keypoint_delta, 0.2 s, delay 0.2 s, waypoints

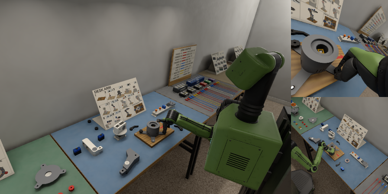R 182 784 999, 0 100 0, -1 0 100, 11, tips 15 27 125, 15 63 126, 6 45 70, -10 42 62. Base. Camera 826, 3 46 89, 100 -6 0

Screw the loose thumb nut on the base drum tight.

R501501500499499495499499504t502497500i500505500m500500499r500500500 B500500500
